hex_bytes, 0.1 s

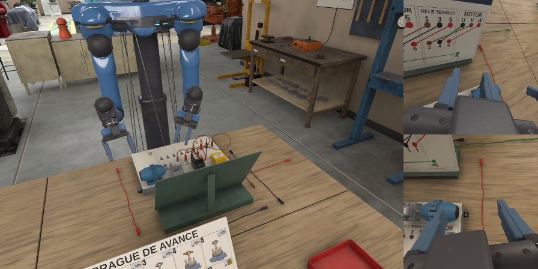R -349 624 892, 34 79 -51, -83 0 -56, 87. L -99 580 922, -26 63 -73, -95 -29 9, 36. Base. Camera 846, -1 51 86, 100 2 0

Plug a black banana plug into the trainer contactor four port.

8008008008008008000008247247EB86483F66D9F4800800800
